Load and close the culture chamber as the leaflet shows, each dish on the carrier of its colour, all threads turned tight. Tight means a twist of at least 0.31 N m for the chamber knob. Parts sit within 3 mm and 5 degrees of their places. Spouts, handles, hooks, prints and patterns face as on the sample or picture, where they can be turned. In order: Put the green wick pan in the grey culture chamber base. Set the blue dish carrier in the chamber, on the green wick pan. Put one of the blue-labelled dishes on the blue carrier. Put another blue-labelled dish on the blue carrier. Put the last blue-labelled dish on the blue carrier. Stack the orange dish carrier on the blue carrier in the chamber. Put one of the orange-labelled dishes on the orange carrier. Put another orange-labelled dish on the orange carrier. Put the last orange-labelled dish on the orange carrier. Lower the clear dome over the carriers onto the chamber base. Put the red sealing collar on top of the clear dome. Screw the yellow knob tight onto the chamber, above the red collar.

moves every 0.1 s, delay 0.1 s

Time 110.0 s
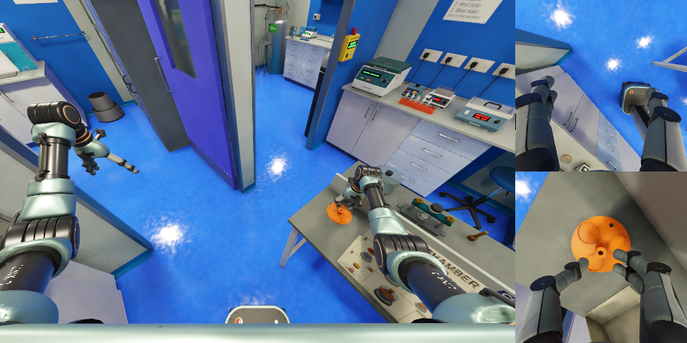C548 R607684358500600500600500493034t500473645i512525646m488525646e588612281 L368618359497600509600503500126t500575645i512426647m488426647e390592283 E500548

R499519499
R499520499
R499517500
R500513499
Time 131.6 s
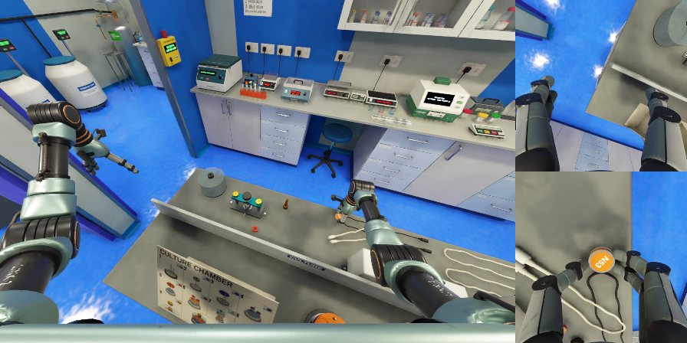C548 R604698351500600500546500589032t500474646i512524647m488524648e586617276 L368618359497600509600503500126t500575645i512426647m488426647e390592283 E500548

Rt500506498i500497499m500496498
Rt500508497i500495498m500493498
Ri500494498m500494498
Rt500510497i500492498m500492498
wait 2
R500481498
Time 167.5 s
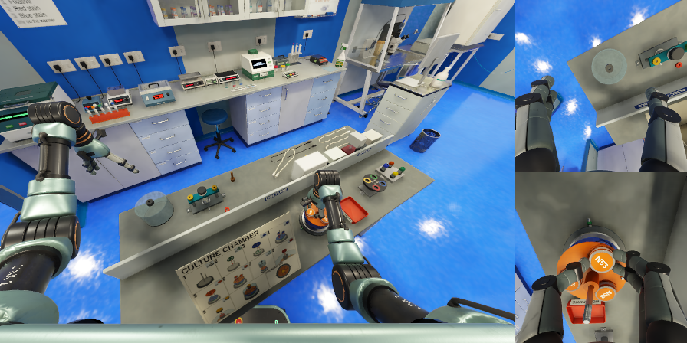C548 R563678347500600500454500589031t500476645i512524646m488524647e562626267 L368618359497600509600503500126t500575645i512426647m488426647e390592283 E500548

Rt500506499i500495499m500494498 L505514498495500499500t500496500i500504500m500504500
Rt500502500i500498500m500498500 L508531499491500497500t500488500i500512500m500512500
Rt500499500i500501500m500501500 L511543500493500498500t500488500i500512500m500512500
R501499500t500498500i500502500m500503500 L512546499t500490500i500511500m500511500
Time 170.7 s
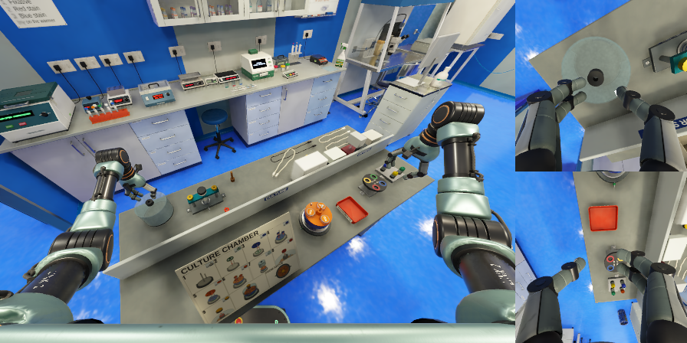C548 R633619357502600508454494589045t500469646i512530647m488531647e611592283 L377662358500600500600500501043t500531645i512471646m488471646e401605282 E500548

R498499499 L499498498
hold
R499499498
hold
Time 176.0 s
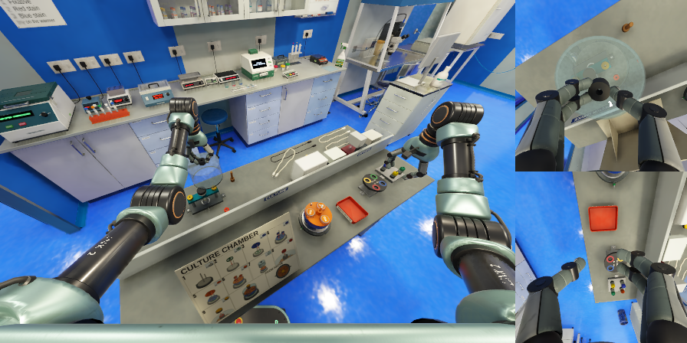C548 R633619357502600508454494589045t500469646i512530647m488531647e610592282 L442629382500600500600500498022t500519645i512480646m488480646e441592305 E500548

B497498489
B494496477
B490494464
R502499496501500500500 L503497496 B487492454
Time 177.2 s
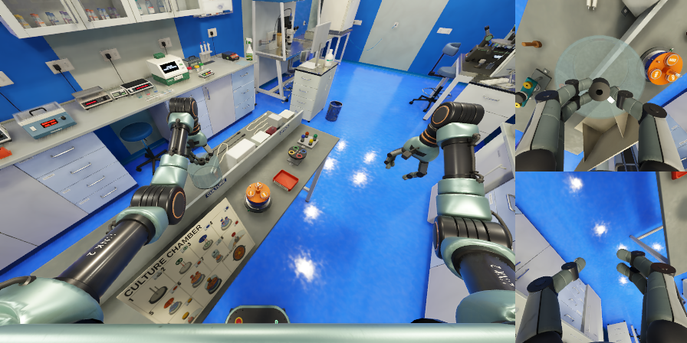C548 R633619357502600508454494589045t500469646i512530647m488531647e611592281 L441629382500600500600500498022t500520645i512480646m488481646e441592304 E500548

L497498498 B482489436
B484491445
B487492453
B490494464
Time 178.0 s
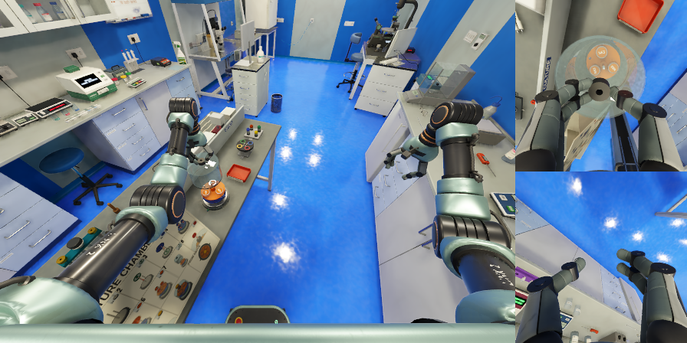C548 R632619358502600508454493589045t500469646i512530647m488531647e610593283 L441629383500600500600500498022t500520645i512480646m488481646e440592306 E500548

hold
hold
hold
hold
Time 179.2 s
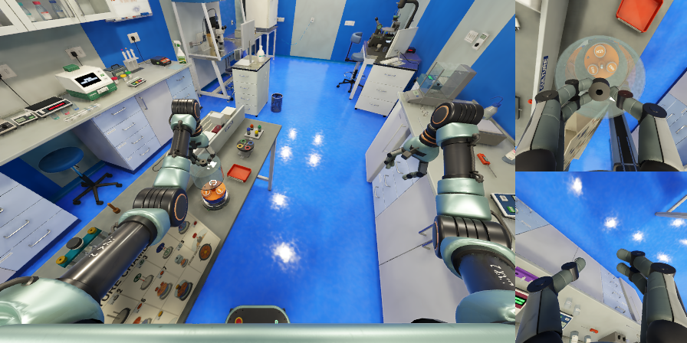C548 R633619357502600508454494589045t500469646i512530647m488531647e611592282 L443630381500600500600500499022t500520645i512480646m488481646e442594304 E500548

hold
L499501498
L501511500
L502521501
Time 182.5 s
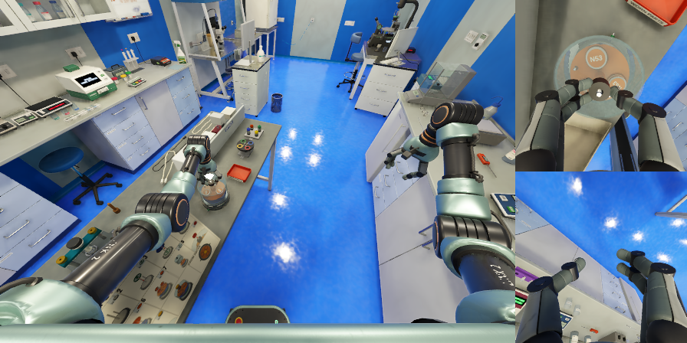C548 R633619357502600508454494589045t500469646i512530647m488531647e611592282 L444666382500600500600500499022t500520645i512481646m488481646e442597302 E500548

L499503498
L500503498
L500503498
L500504498
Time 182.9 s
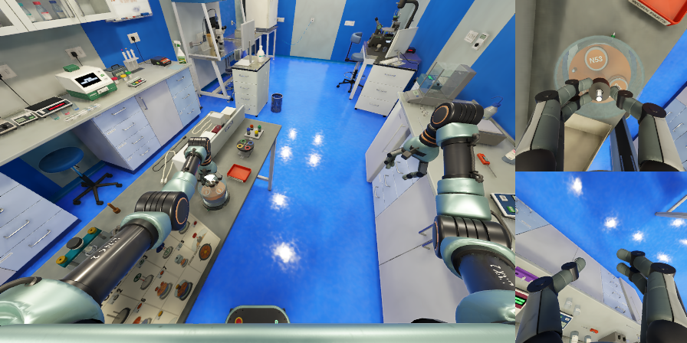C548 R633619357502600508454494589045t500469646i512530647m488531647e611592282 L444668382500600500600500499022t500520645i512481646m488481646e442596303 E500548

L499504498
hold
L500497498
hold
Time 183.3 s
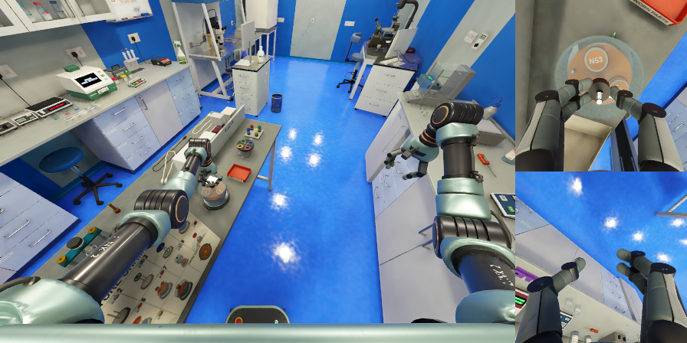C548 R633619357502600508454494589045t500469646i512530647m488531647e611592282 L444669382500600500600500499022t500520645i512481646m488481646e442595304 E500548

hold
hold
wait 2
L500499498t500492497i500506498m500506498
Lt500499500i500501500m500501500
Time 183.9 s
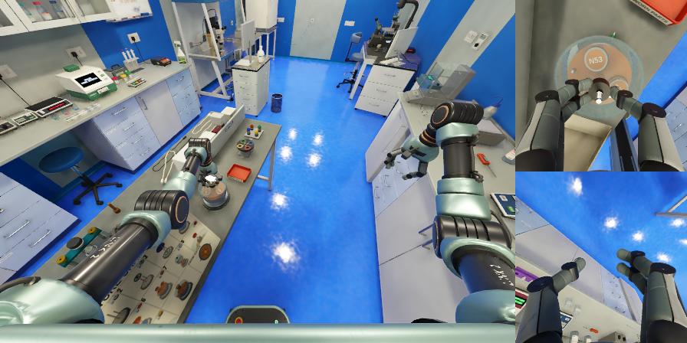C548 R633619357502600508454494589045t500469646i512530647m488531647e611592282 L444669382500600500600500499022t500520645i512481646m488481646e442595303 E500548

Lt500501500i500499500m500499500
Lt500503500i500498500m500498500
Lt500504500i500497500m500497500
Lt500508500i500493500m500493500
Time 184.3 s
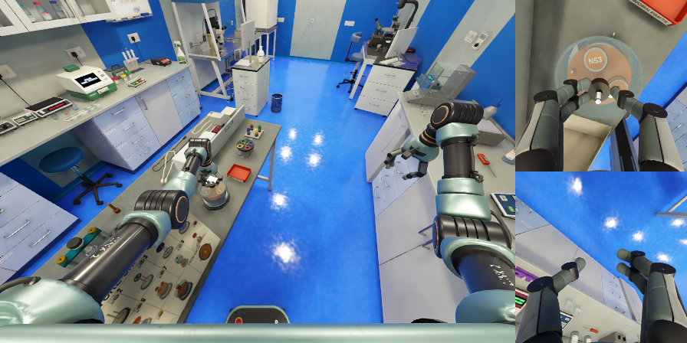C548 R633619357502600508454494589045t500469646i512530647m488531647e611592282 L444669382500600500600500499027t500522645i512478646m488478646e442595303 E500548

Lt500508500i500492500m500491500
Li500495500m500494500
Li500497500
hold
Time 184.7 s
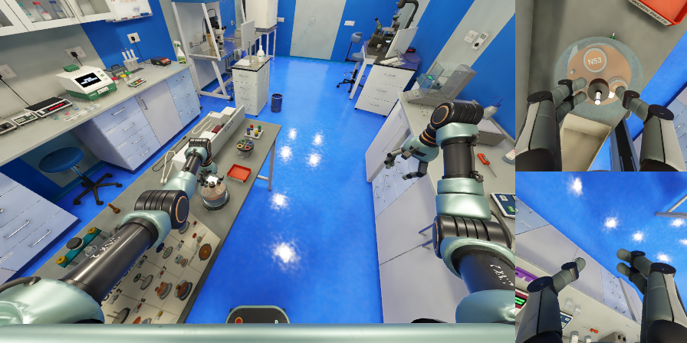C548 R633619357502600508454494589045t500469646i512530647m488531647e611592282 L444669382500600500600500499043t500530645i512471646m488470646e442595303 E500548

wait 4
L499491497
L499477497
L499469497
L499468498
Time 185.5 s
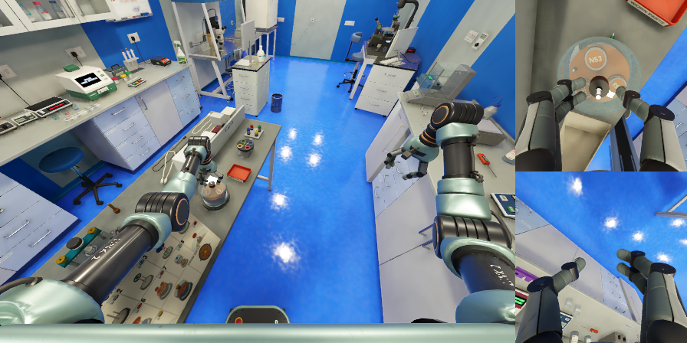C548 R633619357502600508454494589045t500469646i512530647m488531647e611592282 L444665382500600500600500499043t500531645i512470646m488470646e442597302 E500548

L499477498
L499489498
hold
hold
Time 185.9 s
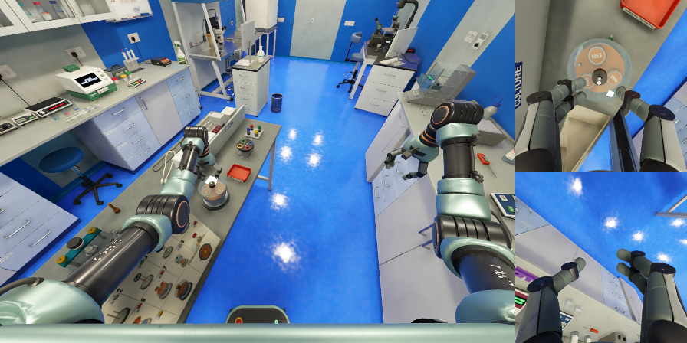C548 R633619357502600508454494589045t500469646i512530647m488531647e610592282 L444655382500600500600500499043t500531645i512470646m488470646e442598302 E500548

hold
Lt500502501i500498501m500498501
Lt500512503i500488503m500489503
Lt500527504i500478504m500474504
Lt500538500i500464501m500462500
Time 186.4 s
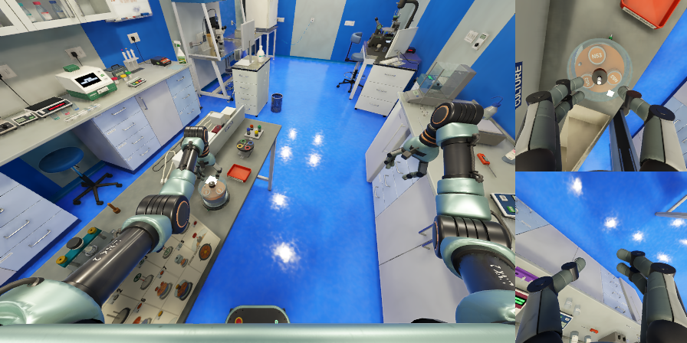C548 R633619357502600508454494589045t500469646i512530647m488531647e611592282 L444655382500600500600500499055t500537648i512464648m488465648e442598302 E500548

Lt500534497i500466498m500470498
Lt500521496i500476496m500479496
Li500489497
hold
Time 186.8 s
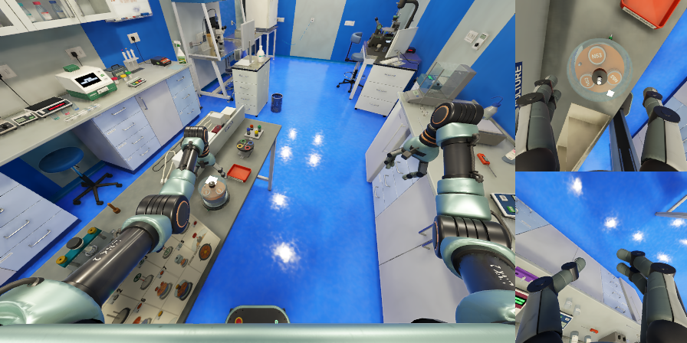C548 R633619357502600508454494589045t500469646i512530647m488531647e611592282 L444655382500600500600500499126t500574646i512428648m488430647e443598302 E500548

hold
L485498489500498500500t500493500i500507500m500507500
L470499480500496500500t500488500i500512500m500512500
L460500474500495499500m500511500
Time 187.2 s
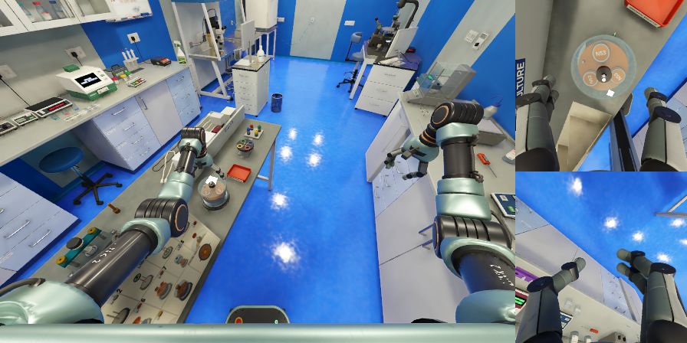C548 R632619357502600508454494589045t500469646i512530647m488531647e610592282 L440655379500600500600500501124t500571646i512430647m488431647e441600300 E500548

L457500471500495499500t500491499i500510499m500510499
L455502470500494500500t500493499i500510499m500511499
L455503470500494500500t500494500i500511500m500511500
L456503471500494500500t500494500i500512500m500512500
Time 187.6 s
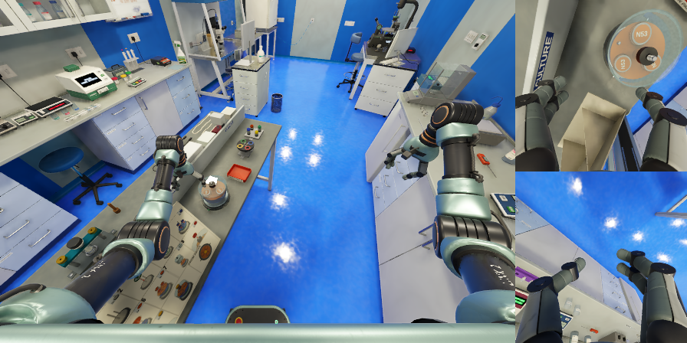C548 R633619357502600508454494589045t500469646i512530647m488531647e611592282 L422656368500600500600500509097t500559646i512444646m488445646e429610290 E500548

L456503471499494500500t500493500i500512497m500513495
L455504471499494500500t500492500i500512493m500512492
L456504471500494500500t500492500i500513487m500513485
L456503470500494500500t500491498i500512487m500512488
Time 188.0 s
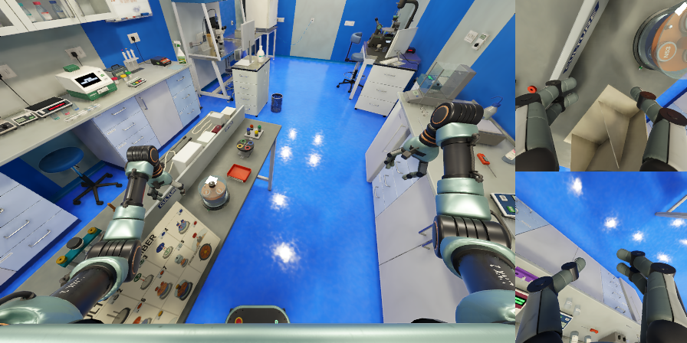C548 R633619357502600508454494589045t500469646i512530647m488531647e611592282 L403658355500600500598500518074t500551646i512460642m488461641e413614279 E500548

L455503470500495500500t500491495i500511491m500510492
L455503470500495500500t500491491i500503495m500503497
L457503471500494500500t500490487i500502498m500503499
L457503471500494500500t500488488i500503499
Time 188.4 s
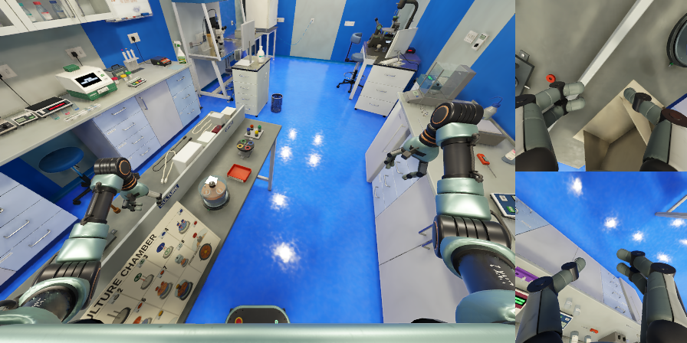C548 R633619357502600508454494589045t500469646i512530647m488531647e611592282 L384659343500600500597500526052t500540639i512471631m488471631e397612266 E500548

L457503472500494500500t500490492i500503500
L457504472500494500500t500497501i500501500
L457507471500494500500t500501504i500504499m500505499
L460513472500494500500t500502500i500501500m500501500
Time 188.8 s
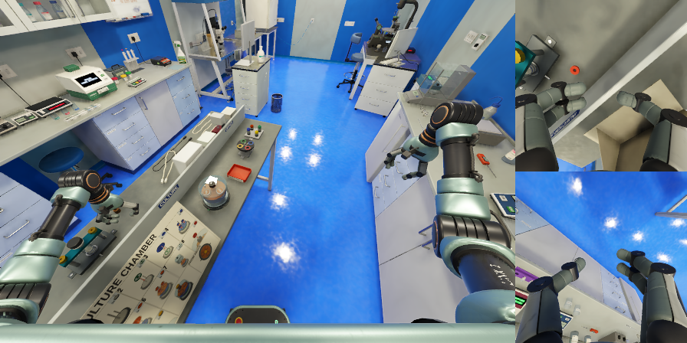C548 R633619358502600508454494589045t500469646i512530647m488531647e611592283 L364662331500600500594500535040t500530631i512473630m488473630e382604254 E500548

L463520474500494500500t500499497
L474532482500496500500i500499501
L486541490500497500500
L495542495t500498499
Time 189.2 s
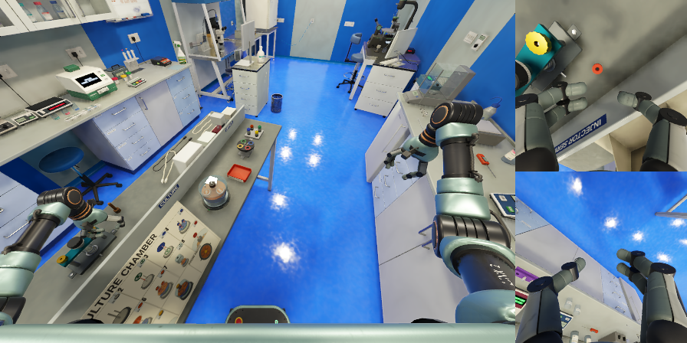C548 R633619358502600508454494589045t500469646i512530647m488531647e611592283 L351673323501600500591499542039t500530630i512474631m488474630e377600249 E500548

L499537498t500498500
L500531499
L500525499
L501514499
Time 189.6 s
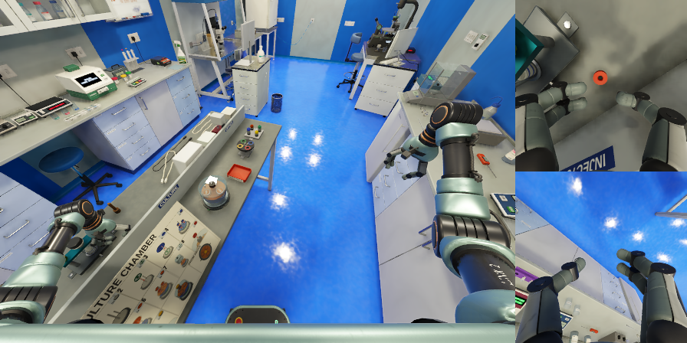C548 R633619358502600508454494589045t500469646i512530647m488531647e611592282 L350689322501600500590499543037t500528629i512474631m488474630e384607253 E500548

hold
hold
hold
hold
hold
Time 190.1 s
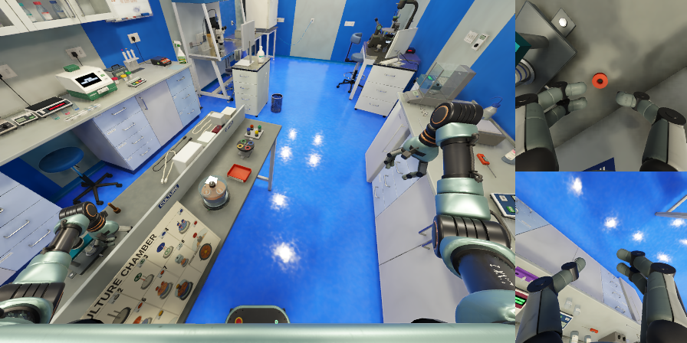C548 R633619358502600508454494589045t500469646i512530647m488531647e611592283 L350692322501600500590500543037t500528629i512474631m488474630e386608255 E500548

L501498499
hold
L501499499
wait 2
L498509500
L497519501
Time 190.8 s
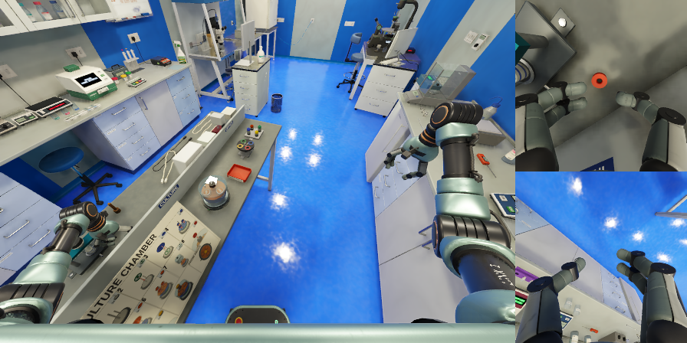C548 R633619358502600508454494589045t500469646i512530647m488531647e611592283 L350692322501600500590500543037t500528629i512474631m488474630e386608255 E500548

L499520500
L500517499500500501500
L500513499
L500508499
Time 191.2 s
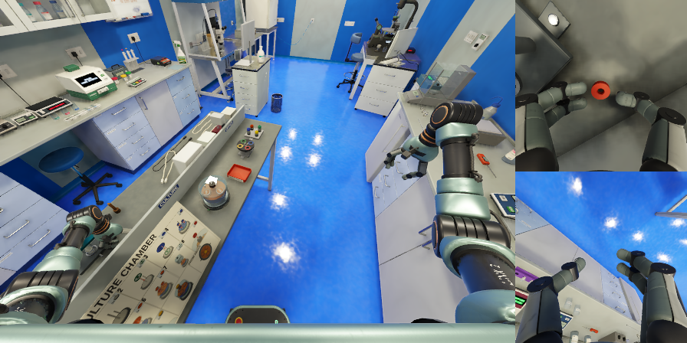C548 R633619358502600508454494589045t500469646i512530647m488531647e611592282 L349700322501600500590500543037t500528629i512474631m488474630e390609261 E500548

L500504498
hold
hold
Lt500496500i500504500m500504500
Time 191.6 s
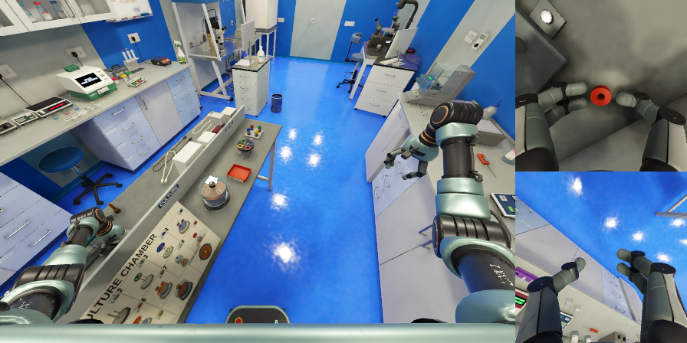C548 R633619358502600508454494589045t500469646i512530647m488531647e611592283 L349702322500600500590500543037t500528629i512474630m488474630e391609264 E500548

Lt500488500i500512500m500512500
hold
Lt500491500i500511500m500511500
Lt500502500i500502500m500500501
Lt500504499i500501499m500501499
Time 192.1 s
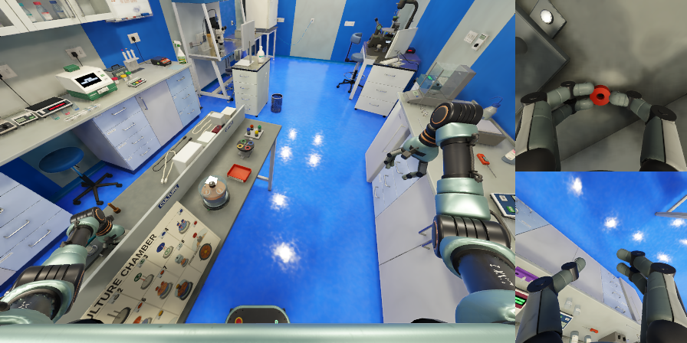C548 R633619358502600508454494589045t500469646i512530647m488531647e611592283 L349702322500600500590500543018t500519630i512483631m488483631e391609264 E500548

Lt500501498i500501498m500502498
L501500499
Lt500496498i500503499m500503499
Lt500497499i500503500
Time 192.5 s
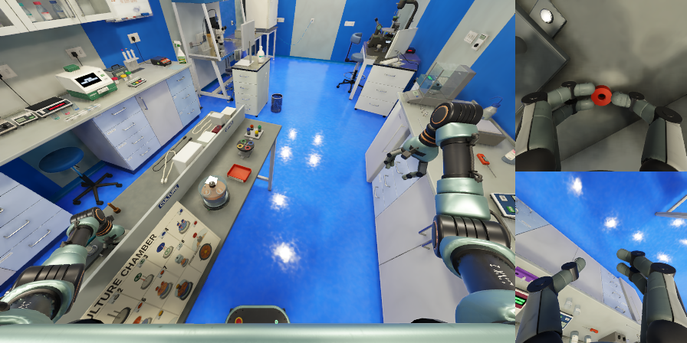C548 R633619358502600508454494589045t500469646i512530647m488531647e611592283 L349703322500600500590500543020t500521629i512484630m488484630e391609264 E500548

hold
hold
L500483499
L500466499
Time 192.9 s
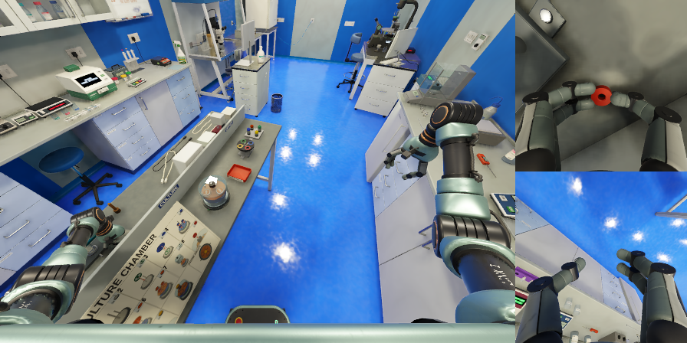C548 R633619358502600508454494589045t500469646i512530647m488531647e611592283 L349702322500600500590500543019t500520628i512485630m488484630e391609264 E500548

L499455499m500503499
L500450498
L502448499
L506449501
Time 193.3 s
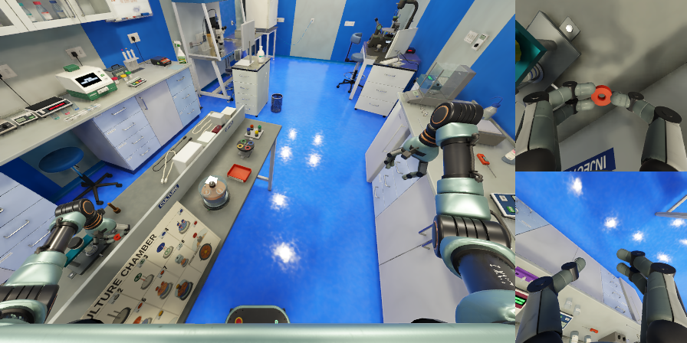C548 R633619358502600508454494589045t500469646i512530647m488531647e611592283 L349685322499600500590500543019t500520629i512485631m488485630e383606253 E500548

L515453505
L525459509
L534468512
L541475515
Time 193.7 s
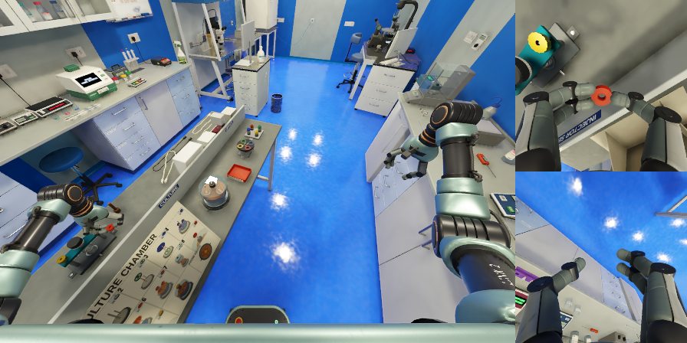C548 R633619358502600508454494589045t500469646i512530647m488531647e611592283 L355665325500600500590500543019t500521629i512485631m488485631e376599248 E500548

L543481516500499499500
L542483516
L538486514
L535488512500500500500
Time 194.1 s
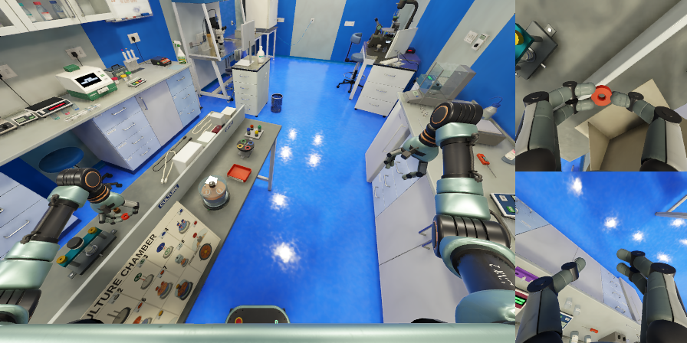C548 R633619358502600508454494589045t500469646i512530647m488531647e611592283 L373656332500600500590500544019t500521629i512485631m488485631e381604252 E500548

L528490509
L522491507
L512495504
hold
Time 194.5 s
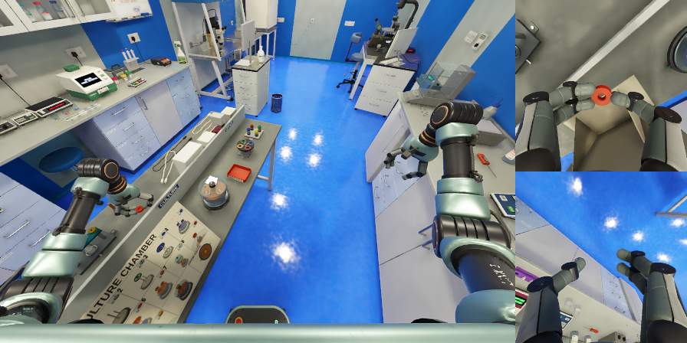C548 R633619358502600508454494589045t500469646i512530647m488531647e611592282 L386651336500600500590500544019t500521629i512485631m488485631e389610258 E500548

hold
hold
hold
hold
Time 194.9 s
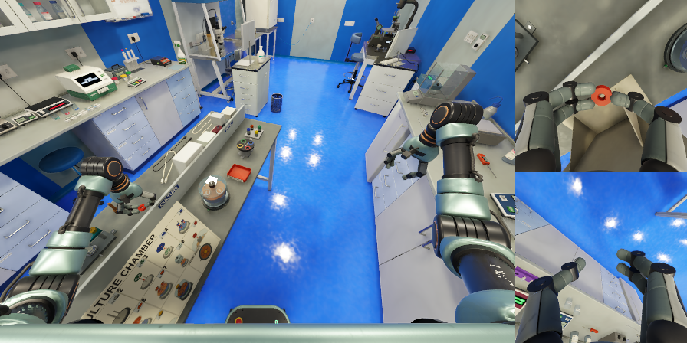C548 R633619358502600508454494589045t500469646i512530647m488531647e611592282 L387651337500600500590500544019t500521629i512485631m488485630e390610259 E500548

L499500498t500498500i500503498
hold
hold
hold
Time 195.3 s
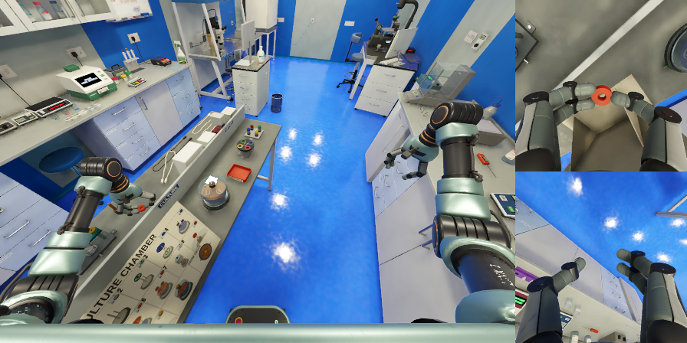C548 R633619358502600508454494589045t500469646i512530647m488531647e611592282 L387651337500600500590500544019t500521629i512485630m488485630e389610259 E500548

B502498500
B509490500
B519480500
B528470500
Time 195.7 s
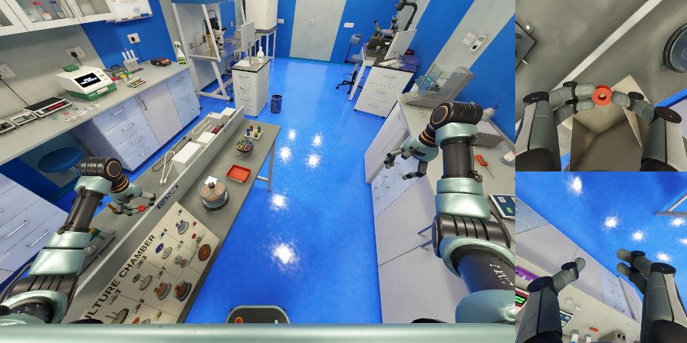C548 R633618358503600509454494589045t500469646i512530647m488531647e612593283 L388652338500600500590499544019t500521629i512485630m488485630e390610260 E500548

B535463499
B539457499
B540457500
B539458500
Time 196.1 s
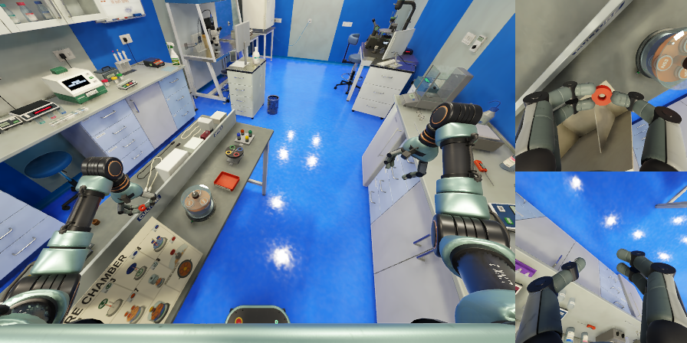C548 R633620358502600508454494589045t500469646i512530647m488531647e608592280 L387652337500600500590500544019t500521629i512485630m488485630e387610256 E500548

B535462499
B528469499
B521478500
B512487500
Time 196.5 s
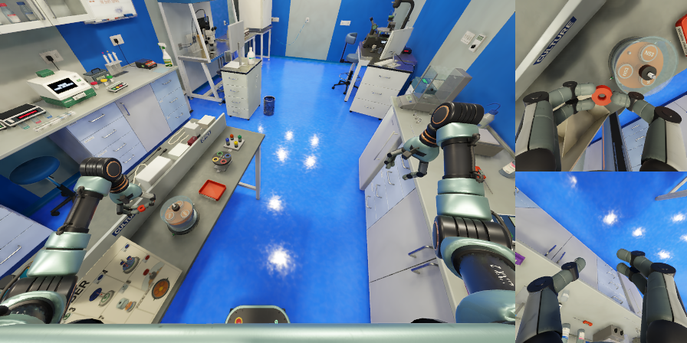C548 R632620357502600508454494589045t500469646i512530647m488531647e608592280 L386651336500600500590500544019t500521629i512485630m488485630e387610256 E500548

hold
hold
hold
hold
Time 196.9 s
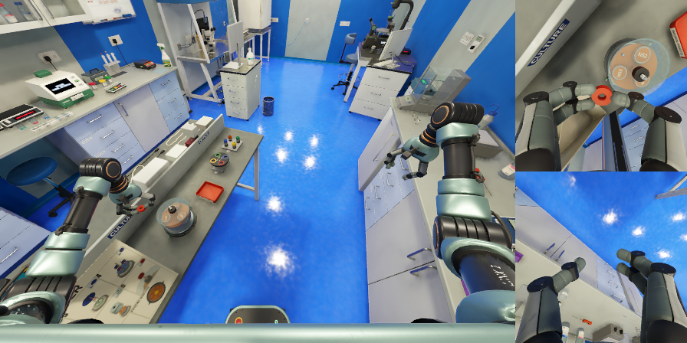C548 R632619357502600508454494589045t500469646i512530647m488531647e611593282 L387651336500600500590500544019t500521629i512485630m488485630e389610258 E500548

hold
hold
hold
hold
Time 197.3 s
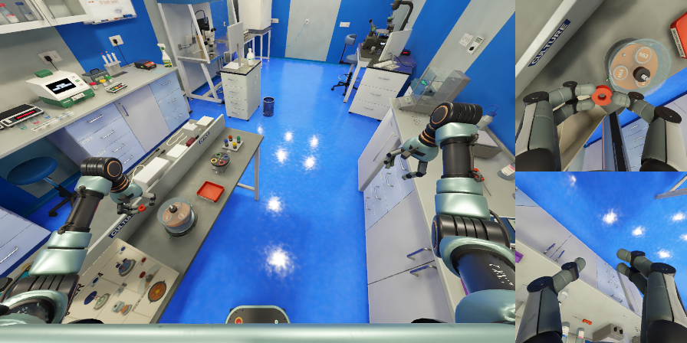C548 R633619358502600508454494589045t500469646i512530647m488531647e610592282 L387652337500600500590500544019t500521629i512485630m488485630e389610259 E500548

hold
hold
L500508496
L502517495
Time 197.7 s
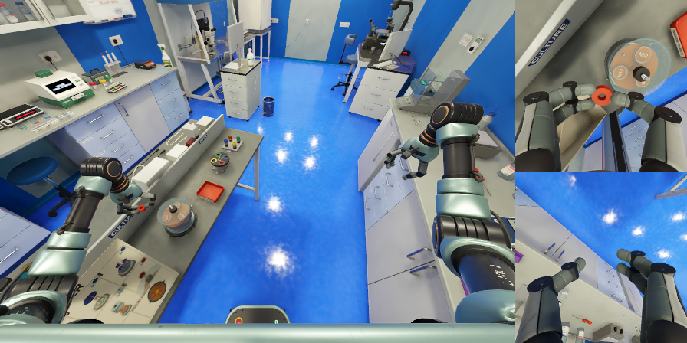C548 R633619358502600508454494589045t500469646i512530647m488531647e611592283 L387652337500600500590500544019t500521629i512485630m488485630e390610259 E500548

R500500500 L503518495
L502515496
L501509497
hold
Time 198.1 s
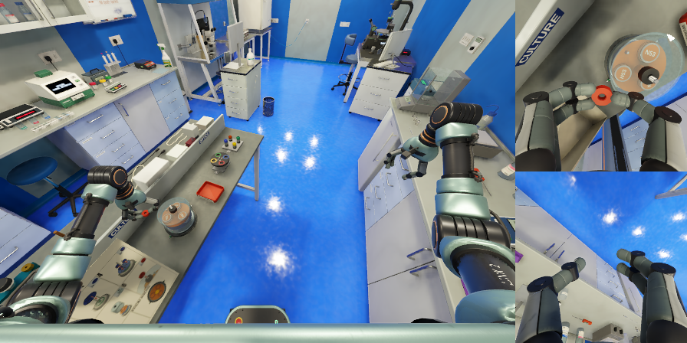C548 R633619358502600508454494589045t500469646i512530647m488531647e610592282 L388659335500600500590500544019t500521629i512485630m488485630e391612256 E500548

hold
hold
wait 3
L500498499
hold
